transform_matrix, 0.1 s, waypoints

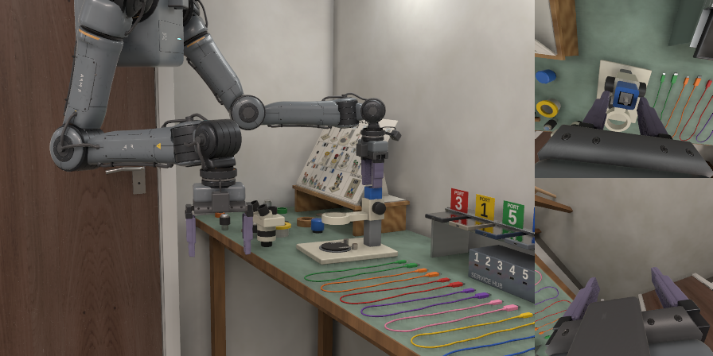R 270 -379 194, 0 0 -100, -96 -27 0, 94. L 581 345 204, 0 0 -100, 46 -89 0, 50. Base. Camera 505 -1591 528, -12 98 -16, 99 12 0
right matrix: 0.267 -0.964 -0.001 0.270 -0.964 -0.267 0.000 -0.379 0.000 0.001 -1.000 0.194; gripper: 0.094
left matrix: 0.886 0.464 0.004 0.581 0.464 -0.886 0.001 0.345 0.004 0.001 -1.000 0.204; gripper: 0.050
base: 0.000 0.000 0.000

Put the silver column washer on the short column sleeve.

right matrix: 0.267 -0.964 -0.002 0.270 -0.964 -0.267 0.000 -0.380 0.000 0.002 -1.000 0.194
left matrix: 0.885 0.466 0.001 0.565 0.466 -0.885 -0.004 0.342 -0.001 0.004 -1.000 0.213
